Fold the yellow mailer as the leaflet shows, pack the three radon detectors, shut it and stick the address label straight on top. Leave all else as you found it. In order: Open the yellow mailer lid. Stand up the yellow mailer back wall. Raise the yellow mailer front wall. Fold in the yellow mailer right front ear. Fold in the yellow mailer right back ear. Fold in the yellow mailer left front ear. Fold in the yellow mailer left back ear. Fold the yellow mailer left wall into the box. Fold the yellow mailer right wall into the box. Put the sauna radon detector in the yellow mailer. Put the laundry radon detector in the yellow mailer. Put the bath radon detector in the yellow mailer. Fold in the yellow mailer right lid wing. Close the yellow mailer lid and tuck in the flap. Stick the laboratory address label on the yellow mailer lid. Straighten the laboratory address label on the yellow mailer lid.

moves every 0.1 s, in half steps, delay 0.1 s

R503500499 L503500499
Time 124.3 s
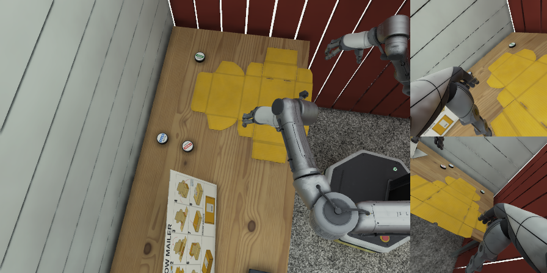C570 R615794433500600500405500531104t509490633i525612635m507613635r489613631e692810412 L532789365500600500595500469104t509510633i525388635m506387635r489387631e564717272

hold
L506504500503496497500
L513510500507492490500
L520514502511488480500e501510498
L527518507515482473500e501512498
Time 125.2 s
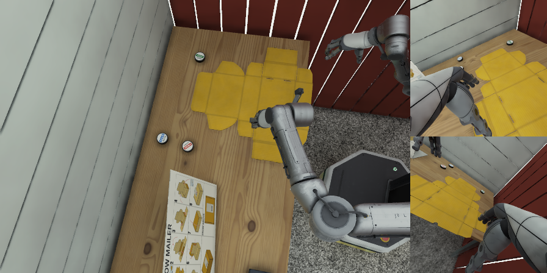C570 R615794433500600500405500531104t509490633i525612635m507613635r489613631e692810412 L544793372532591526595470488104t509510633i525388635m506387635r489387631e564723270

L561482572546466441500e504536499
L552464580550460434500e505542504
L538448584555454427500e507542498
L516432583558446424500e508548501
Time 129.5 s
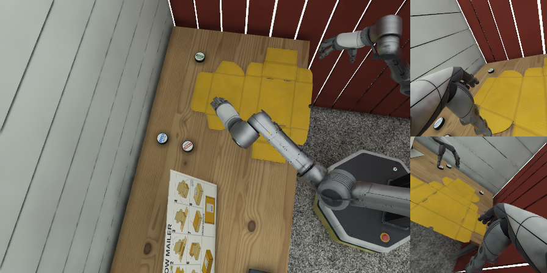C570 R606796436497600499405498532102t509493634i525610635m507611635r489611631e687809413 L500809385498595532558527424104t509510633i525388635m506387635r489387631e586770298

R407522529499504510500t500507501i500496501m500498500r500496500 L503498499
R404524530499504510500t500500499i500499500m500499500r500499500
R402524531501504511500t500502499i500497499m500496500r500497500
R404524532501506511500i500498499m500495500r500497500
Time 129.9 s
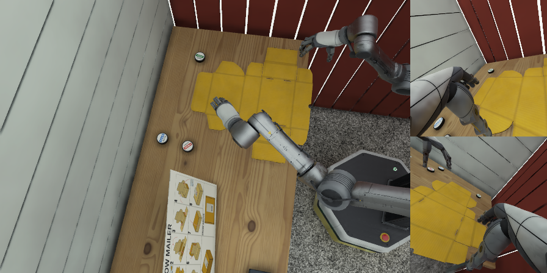C570 R586801442492600498407493535095t510497634i525606636m507609635r489609631e676806414 L500809385498595532558528424104t509510633i525388635m506387635r489387631e586770298

R404522530500506513500t500507501i500498500m500497500r500495500 L503500499t500498500i500502500m500502500r500502500
R402522530500506513500t501519501i500491501m500494500 L503504499t500497501i500502501m500501500r500503500
R402524530500504513500t500503500i500497500m500497500 L503510499t500488503i500507502m500505501r500505500
R402524530500504513500i500501500m500499500r500497500 L503514499t501497500i500503500m500503500r500502500
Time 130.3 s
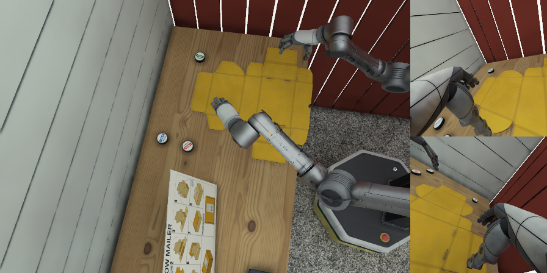C570 R565806449485599497409487538077t512508635i525600636m506603635r489604631e665802415 L500810385498595532558528424102t509508634i525390635m506389635r489389631e586771298

R404524530500506513500t499501500i500498500m500497500r500496500 L501514498t500498500i500504500m500504500r500504500
R404522530501506511500t500499500i500500499m500498500r500499500 L501512498m500504500r500504500
R404522530501504511500t500501499i500498499m500495500r500497500 L503512499t500498500m500501500r500505500
R402522530501504511500t499498499i500501500m500499500r500497500 L503512499t500486501i500507501m500504500r500504500
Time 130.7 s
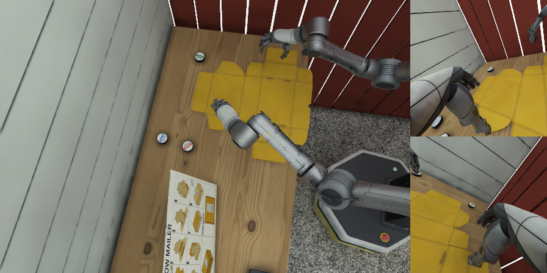C570 R544812455479598497411482541078t511506634i525599635m506600635r489601631e652795417 L500813385498595532558528424093t510504634i525395636m506394636r489394631e586771299

R404524530500506513500t500507500i500496501m500497500r500495500 L503512499t500500499i500501500m500502500r500502500
R407522529500506513500t500501500i500497500r500499500 L501512498t500501499i500502499m500504500r500504500
R414520527501504511500t500501500i500496500m500496500r500497500 L503514499t500502499i500501499m500505500r500505500
R434514521501504509500t500499500i500502500m500499500r500498500 L503512499t501497500i500503500r500505500
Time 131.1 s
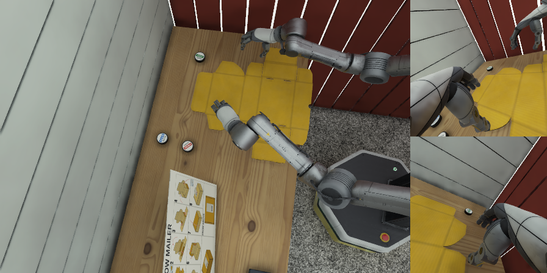C570 R524817462472596497413477544073t512508634i525596636m506597635r489597631e638784418 L500816385498595532558528424086t510500634i525398636m506398636r489399631e586771300

R454510513t500507500i500499500m500498500 L503512499t501496500i500505500m500505500r500505500
R466508508501502504500t500501500i500499500r500499500 L503512499t501496500m500505500r500504500
R470504509501502504500i500497500m500498500 L503510499t501496500i500504500m500505500
R484502505501502504500i500498500 L503508499t501496500i500503500
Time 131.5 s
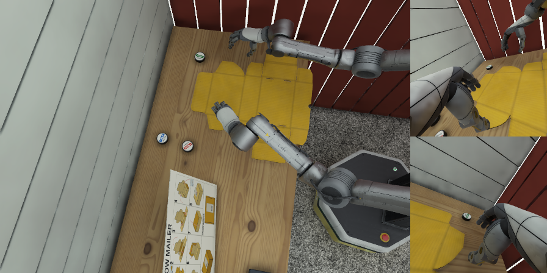C570 R514819465469595497415474546069t512510634i525596636m506595635r489595631e630776419 L500819385498595532558527424075t511495634i525403635m506404636r489405631e587771300

R496500501 Lt500492500i500505500
R503500499 Lt500500499i500501500
Lt500501500
Li500499500
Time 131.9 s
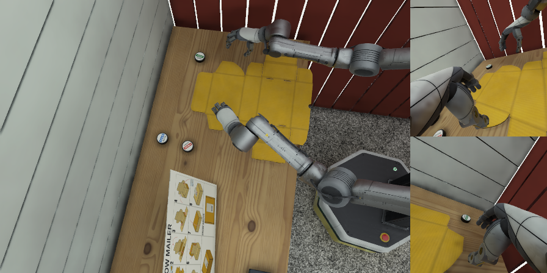C570 R512819465468595497416473546069t512509634i525594636m506594635r489595631e629775419 L500819385498595532558528424068t512491634i525407636m506406636r489406631e587771300

R501500496 L503498497
R502498494 L504498495 B501501499
R502498492500498500500 L505498491500498500500 B502502497
R501498492 L506500489 B504502496
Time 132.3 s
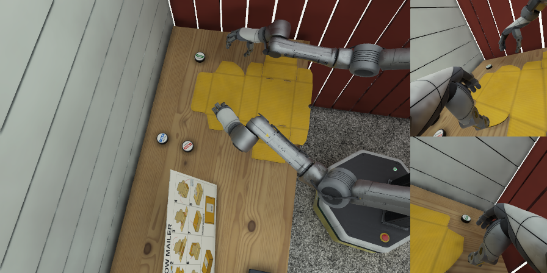C570 R512819465468595497416472546069t512509634i525594636m506594635r489594631e629775418 L500819385498595532558527424069t512492634i525406636m506406636r489406631e587772300

R501500490500498500500 L506500487500498500500 B505502495
R502500486500498500500 L509500486500498500500 B505503494
R503500484500498500500 L512500483500496500500 B506504493
R502498482500496500500 L513498479 B507505492
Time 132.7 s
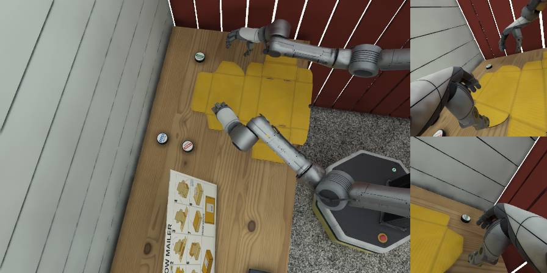C570 R512820465468595498416473546069t512509634i525594636m506594635r489594631e629777418 L500819385498595532559527424069t512492634i525406636m506406636r489406631e586776298

R500498479 L511500478500496500500 B508505492
R500500479500496500500 L511502478500496500500 B508506491
R501498477500496500500 L514500475500496500500 B509506490
R504498476500494500500 L515498473500496500500 B510506488
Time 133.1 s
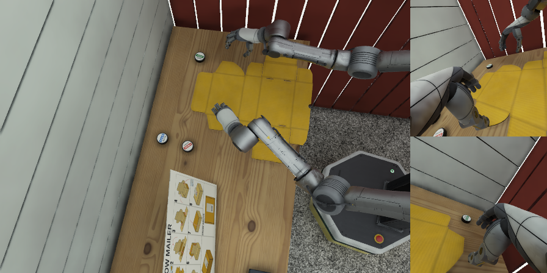C570 R512819465468595498416473546069t512509634i525594636m506594635r489594631e628778417 L500819384497595532559527424069t512492634i525406636m506406636r489406631e584780295

R502500473500494500500 L515500471500496500500 B511507487
R502500473500494500500 L515500471500496500500 B511507487
R502500469500494500500 L517500468500494500500 B512508487
R502498467500494500500 L520500464500494500500 B513508486
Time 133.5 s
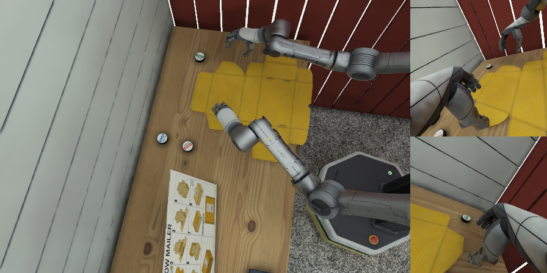C570 R512819465468595498415473546069t512509634i525594636m506594635r489594631e628781417 L500819384497595532559527424069t512492634i525406636m506406636r489406631e581786292

R502500467500494500500 L519500466500494500500 B513508485
R500500468500494500500 L519500466500494500500 B513508484
R502498467499494502500 L520500464500494500500 B514509484
R503498465500494500500 L520500462500494500500 B515509484
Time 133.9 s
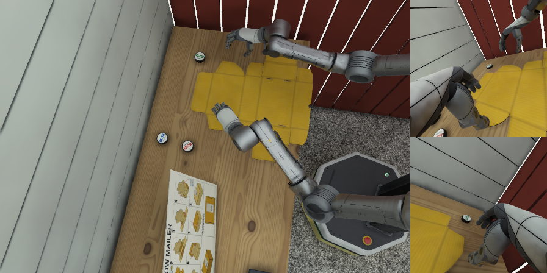C570 R512819465468595498416472546069t512509634i525594636m506594635r489594631e627783416 L500819385497595532559528424069t512492634i525406636m506406636r489406631e578792289

R501500463500494500500 L521502461500494500500 B515509484
R501500465500492500500 L520500462500494500500 B515510483
R503498465500492500500 L522500463500494500500 B515510483
R501498465500492500500 L521500461500494500500 B515510483
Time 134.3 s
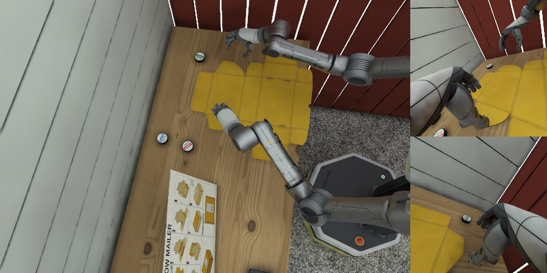C570 R511819465468595498415472546069t512508634i525594636m506594635r489594631e626786415 L500819384497595532559528424069t512492634i525406636m506406636r489406631e574797287

R501500463500494500500 L521500461500492500500 B515509483
R501500463500494500500 L520498462501492498500 B515509483
R503500465500492500500 L522500463500494500500 B515509483
R502500467500492500500 L522500463500494500500 B515510483
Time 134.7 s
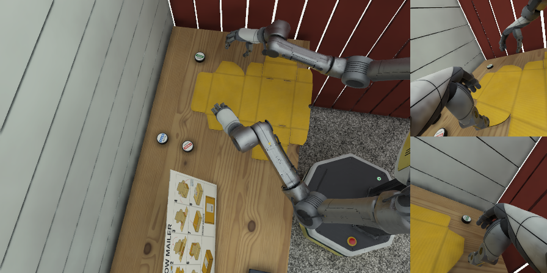C570 R511819465468595498415472545069t512508634i525594636m506594635r489594631e625789414 L500819384497594533559528424069t512492634i525406636m506406636r489406631e571801285

R503500465498494499500 L521500461498494499500 B515510483
R501498465497494501500 L520500462498494499500 B514509484
R501500465499494502500 L518500464500494500500 B514509484
R502500467500494500500 L520500464500494500500 B514509484
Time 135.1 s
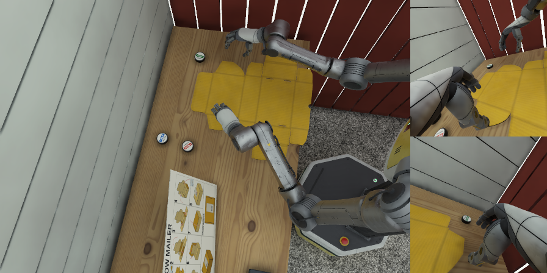C570 R511819465467595498416472546069t512508634i525594636m506594635r489594631e624791413 L500819384497595532559528424069t512492634i525406636m506406636r489406631e568804284

R502500469500494500500 L519500466500494500500 B513508485
R499500470500492500500 L519502468500494500500 B512508486
R503498472500494500500 L518500470500494500500 B512508486
R503498472500494500500 L518498470500496500500 B512508486
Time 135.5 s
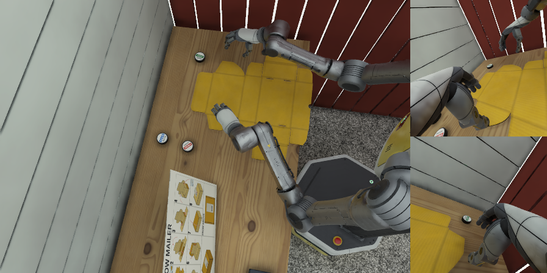C570 R511819465468595498415472546069t512508634i525594636m506594635r489594631e623793412 L499819384497595532559528424069t512492634i525406636m506406636r489406631e566807283

R502500473 L515502471500496500500 B511507488
R502500475500496500500 L515500473500496500500 B510506489
R502498475500494500500 L514500475500496500500 B510506489
R502500480 L514500477498496499500 B509506490
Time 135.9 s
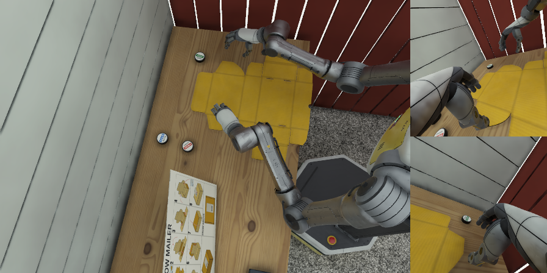C570 R511819465468595498415472546069t512508634i525594636m506594635r489594631e622795411 L499819384497595532559528424069t512492634i525406636m506406636r489406631e563808282

R502500482500496500500 L511500480498496499500 B508505491
R502500482 L510500482500496500500 B507504492
R503498484500498500500 L511498485 B506504493
R502500488500498500500 L509500486500498500500 B505504494
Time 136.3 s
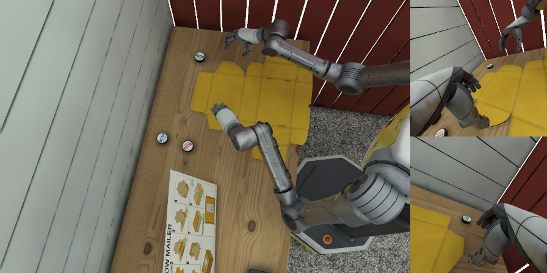C570 R511819465468595498416472546069t512508634i525594636m506594635r489594631e622796411 L499819384497595532559528424069t512492634i525406636m506406636r489406631e562809282

R501500490500498500500 L506500487 B504503495
R501500492500498500500 L506500489500498500500 B504502496
R502500494 L506500494 B503501497
R501498496 L504500495
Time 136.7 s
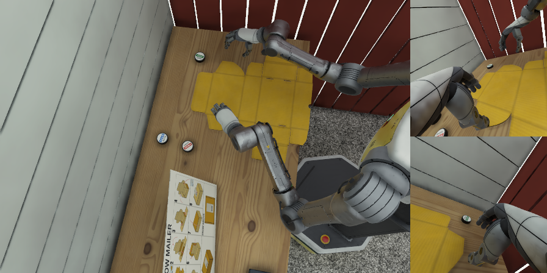C570 R511819465468595498415472546069t512508634i525594636m506594635r489594631e621796411 L499819384497595532559528424069t512492634i525406636m506406636r489406631e561810282

hold
R501498496
hold
L502500501
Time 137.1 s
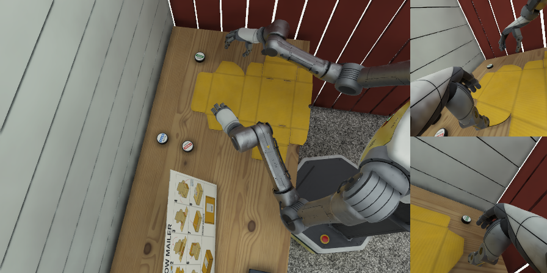C570 R511819465468595498415472546069t512508634i525594636m506594635r489594631e621796411 L499819384497595532559528424069t512492634i525406636m506406636r489406631e561810282

R502500501
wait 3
Li500499500m500501499
Lt499504501i498494501m499513496r499508499
Lt498511501i495488501m499536478r499526490
Lt498515499i494488500m500542459r500545467
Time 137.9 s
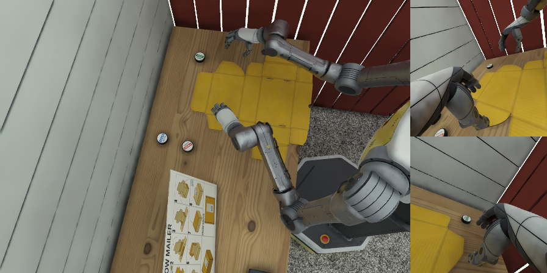C570 R511819465468595498415472546069t512508634i525594636m506594635r489594631e621796411 L499819384497595532559528424070t511495635i524402636m506416632r488411630e561810282

Lt498513498i494489498m501529457r501541452
Lr502521455
Lm501503489
Lm500501494
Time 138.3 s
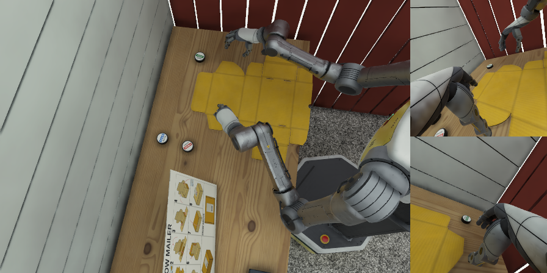C570 R511819465468595498415472546069t512508634i525594636m506594635r489594631e621796411 L499819384497595532559528424072t509510633i517390635m506453586r489457577e561810282

Lm500499495r500499497
Rt500499500i500501500m500499500
Rt499495501i498505501m499486496r499492499
Rt498489500i495512500m499464478r499470489
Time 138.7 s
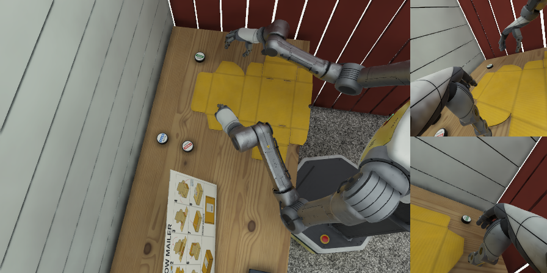C570 R511819465468595498415472546070t512508634i525595636m506593635r489594631e621796411 L499819384497595532559528424073t509510633i517390635m506453580r489456572e561810282

Rt498485499i494515499m500458458r500452464
Rt498487498i494511498m501472457r501461447
Rt499492499r502483455
Rm501497490
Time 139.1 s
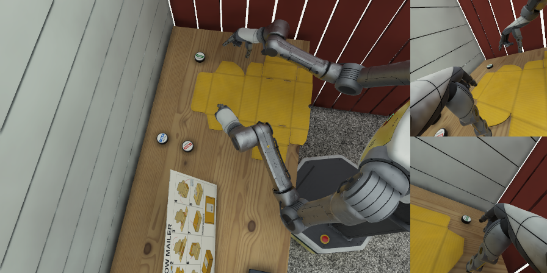C570 R511819465468595498415472546072t509492633i517611635m506548590r489543585e621796411 L499819384497595532559528424073t509510633i517390635m506453580r489456572e561810282

Rm500499494
Rm500500495
Rt501504501i500499500 Lt501496501i500501500
Rt500509502i500494501m500500498r500500499e505498510 Lt500491503i500506502m500500499r500500499
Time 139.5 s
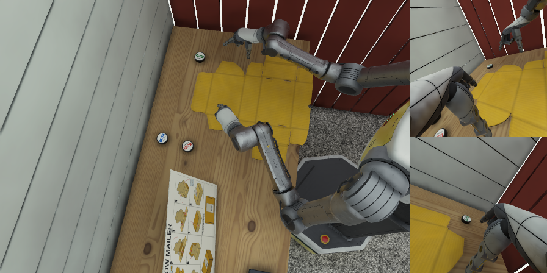C570 R511819465468595498415472546072t509490633i516609635m506547581r490544572e621796411 L499819384497595532559528424072t509510633i517390635m506453580r489456572e561810282

Rt501502501i500501500 Lt500497501i499500500m500501500
Rt500503501i500501500 Lt500496501i499500500
R503500499t500511502i500494501m500500498r500500498 Lt500488502i500510502m500500498r500500498
Rt500522502i500482502m500500496r500500497 Lt500475502i501525503m500500496r500500497
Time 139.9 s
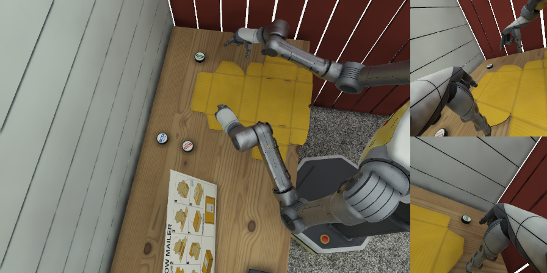C570 R511819465468595498415472546064t510496635i516605636m506547580r490544571e622796412 L499819384497595532559528424063t510503635i516394636m506453580r489456571e561810282

Rt500523501i501479502r500500497 Lt500472501i501528502r500500497
Rt498488498i500511498m500500503r500500502 Lt498513497i500487497m500500502r500500502
Rt497488498i499510498m500500503r500500502 Lt497514498i500486498m500500502r500500502
Rt497484497i499516497m500500503r500500503e508498513 L502500501t497521497i500479497m500500503r500500503
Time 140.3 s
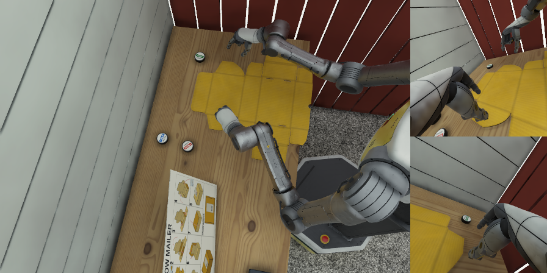C570 R511819465468595498415472546050t511506637i517597638m506547579r490544570e622796412 L499819384497595532559528424045t512491636i516406638m506453578r489456570e561810282

Rt499497499i500502499r500500501 Lt499504499i500497499r500500501
Rt500512501i501488501m500500498r500500498 Lt499492500i500509501m500500498r500500498
Rt500525501i501475501m500500496r500500497 L503500499t500502500i500499500m500499500r500501500
R503498499t500496498i500505498m500500501r500500501 Lt499494500i500505500m500500499r500500499
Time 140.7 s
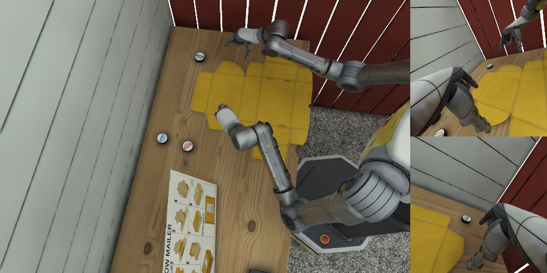C570 R511819465468595498415472546048t511506636i517594637m506547579r490544570e623796413 L499819385497595532559528424052t511496635i517403637m506453579r489456570e561810282

R504498499t498487498i500512498e508498513 Lt499505498i499493498m500500502r500500502
Rt498486498i500515498e510498516 Lt499500500i500499500m500500501r500500501
Ri500505499 Lt500487500i501513500m500500498r500500498
R502500501t500502500i499500500 L503500499t500499499i500501499m500500501r500500501
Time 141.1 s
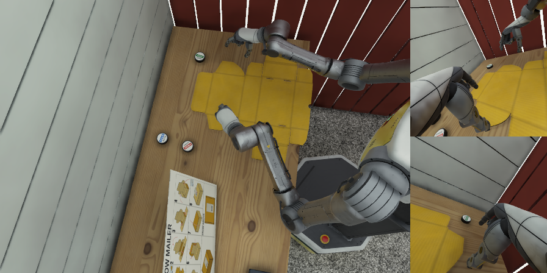C570 R511819465468595498415473546058t510500634i517601636m506547580r490544571e625796415 L500819385497595532559528424056t510499635i516399637m506453580r489457571e562810282

Rt500505501i500492501m500500499r500500499e506498513 Lt499499500i500499500m500500501r500500501
R503502499t500499500i500498500m500501500r499500500 L504500501t500491499i500507499m500500498r500499498
R503502499t500501499i500498499e512496516 L504502501t500502499i500500499m500500501r501500500
R503506499t500500499i500498499r500500501e511496518 L502508501t500502499i500496499m500500501r500500501
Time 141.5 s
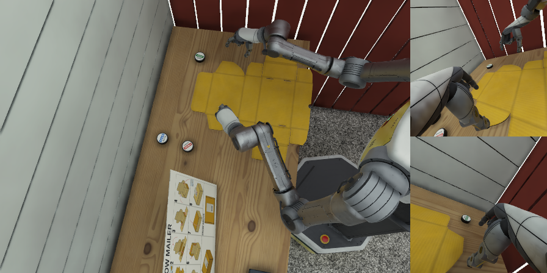C570 R511820465468595498415472546055t510502635i516598636m506547580r489544571e626795417 L500819385497595532559528424041t512489635i517409636m506453578r489456570e562810282

R504512501t501502500i500497500e512496516 L503512499t499505499i499495499
R503526499t501505500i500497499e513498517 L502526501t500499499i500502499
R500544500e515496519 L500544500
R502560501e512498514 L500558500
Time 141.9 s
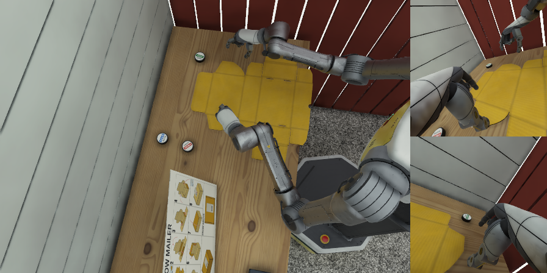C570 R512824465468595498415473546049t511505634i516594635m506548580r489544572e629795421 L500824385497595532559527424047t512492633i516406635m506453580r489456571e564811281

R500560500t500505500i500494500m500499499r500500499e509496511 L500560500
R501544498t500501499i500500501m500499500e505496510 L501546498
R501520498i500501500
L503504499
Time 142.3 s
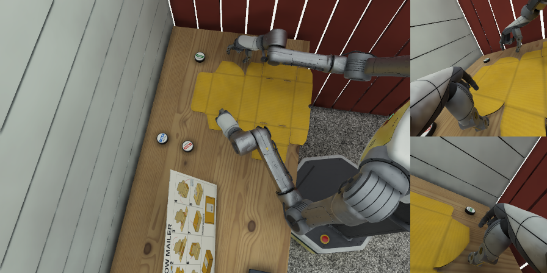C570 R511834465468595498415473546044t512509633i516592635m506547580r489544571e630794423 L499834385497595532559527424046t512492633i516406635m506453580r489456571e566811281

hold
hold
hold
R501508498 L499508502
R499516496 L499516504
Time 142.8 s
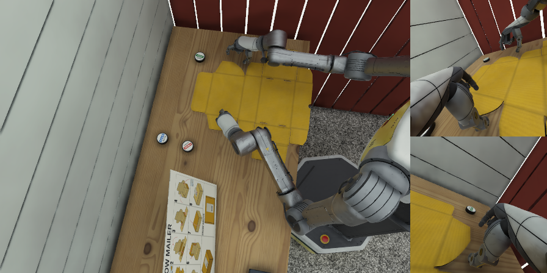C570 R511834465468595498415472546046t512508633i516593634m506547580r489544571e630794423 L500835385497595532559528424046t512492633i516406635m506453580r489456571e566811281

R499522496 L501522504
R498520493 L500520506
R500512485 L506512513
R504506476e508508494 L510506520e493498508
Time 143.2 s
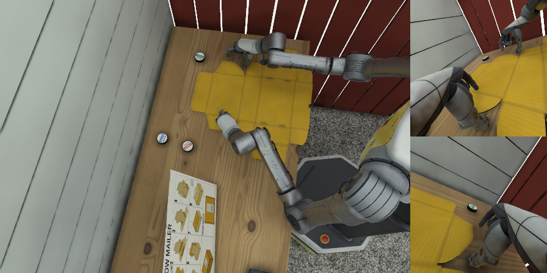C570 R511838464468595498415472546045t512509633i516593634m506547580r489544571e629795421 L499838386497595532559527424046t512492633i516406635m506453580r489456571e567811282

R505506472e513508498 L515506526e489498507
R505504472e514510496 L515506526e491498508
R506504468r500500501e512512489 L517506526e494500511
R503504470t500497500 L514506523e495498509
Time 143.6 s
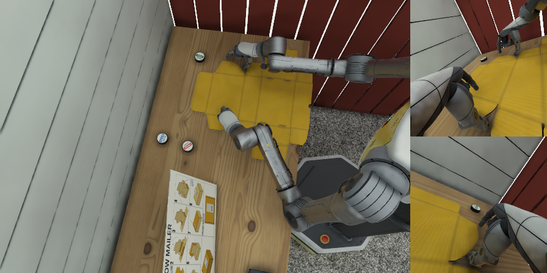C570 R511838459468595498415473546043t512510633i516593634m506547580r489544571e632797420 L502838391497595531559527424046t512492633i516406635m506453580r489456571e564811284

R498504474t499496500 L496506511
R492504479e499500497 L478506497
R483506476t499496500e492496504 L454506485
R476506471e483496495 L435506479
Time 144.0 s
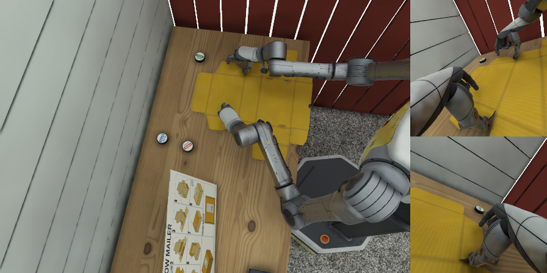C570 R511838454468595498415472546045t512509633i516593634m506547580r489544572e631797420 L500838393497595531559527424045t512491633i516406635m506453580r489456571e560810284

R469506465 L428506477
R468506462 L426506476
R470506461 L428504477
R472506464t500499501 L430504477t500502501
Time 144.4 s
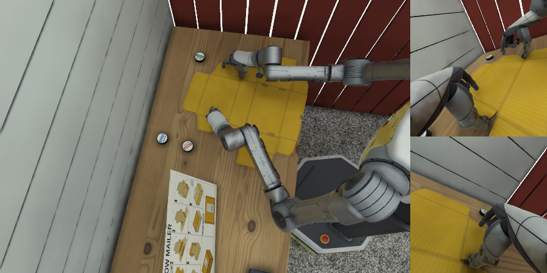C570 R504838448469595498415473546047t512507633i516593634m506547580r489544572e626796416 L486838389497595531559527424044t512490633i516406635m506453580r489456571e549805282

R476506469 L441504481
R482502477 L456502486
R490482491e499492516 L474482490t500502500
R497460501e509486538 L487460489t500502500
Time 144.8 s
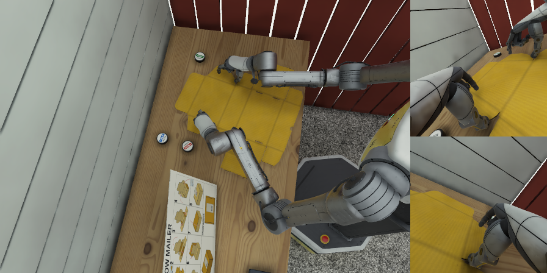C570 R500838442469595498415473546047t511507634i516593634m506547580r489544572e623795414 L475838386498595532559527424045t512492634i516406635m506453580r489456571e542802281

R504448508t500501499e511482545 L496446492
R506454506t500502499e508480540 L500452494t500499500
R503474503e503486528 L499472497
Rt500501500
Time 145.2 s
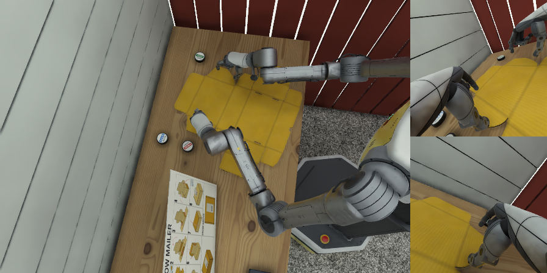C570 R500829443468595498416472546046t512508633i516593634m506547580r489544572e625792422 L473828384497595532559528424046t512492634i516406635m506453580r489456571e540800279

R500498500
hold
hold
L503500499
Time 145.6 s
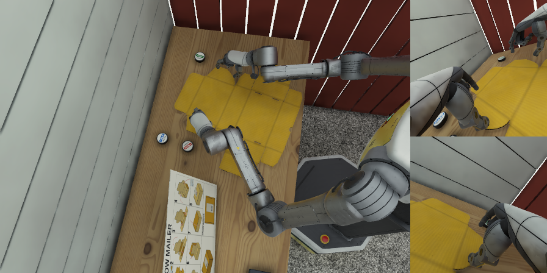C570 R500828443468595498415472546046t512508633i516593634m506547580r489544572e625792422 L473828385497595532559528424046t512492634i516406635m506453580r489456571e539800279

R504500499
hold
hold
hold
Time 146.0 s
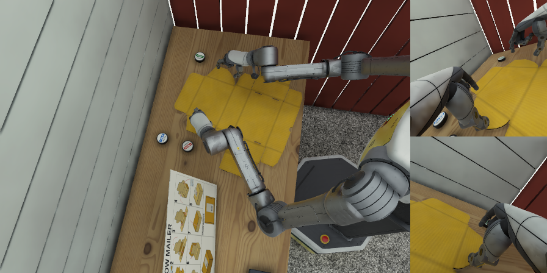C570 R500828443468595498415472546046t512508633i516593634m506547580r489544572e625792422 L473828385497595532559528424046t512492634i516406635m506453580r489456571e540800279

R512500476501492498500
R525500449502486494500
R536502426503478490500
R543502411506474487500 Lt501499498i500502498
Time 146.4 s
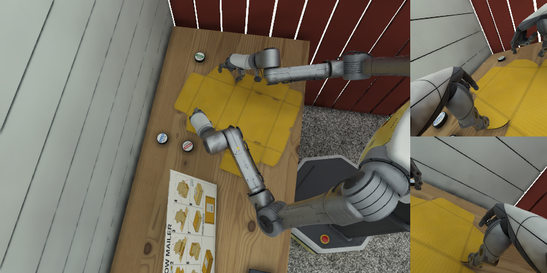C570 R504828434472596497411475538046t512508633i516593634m506547580r489544572e629794423 L473828385497595532559528424046t512492634i516406635m506453580r489456571e540800279

R548502404507472485500 L493498502494490494500t500497500i500503500
R548502402505470485500 L484496503485478487500t500490500i500510500m500500498r500500498
R546502401504470487500e517498514 L479496506481472486500t501498497i500502497m501500500r500501500
R546502401504470487500 L481496507481472486500t500498499i500501500r500501500
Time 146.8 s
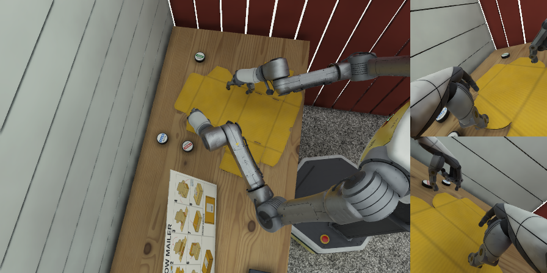C570 R514829415482598497403482518046t512508633i516593634m506547580r489544572e634795424 L470828385501597524569517430035t513485632i516414633m507453579r489457570e539800286

R547502400505470485500 L480498504481472486500t500491498i501508499m500500498r500500498
R547502400503470484500 L480496504481472488500t500501497i500499497m499500500r500499500
R547502400505470485500 L477496505481472488500t500501495i499498495
R548506402505470485500 L479498506481472486500i499496495m500500502r500500502
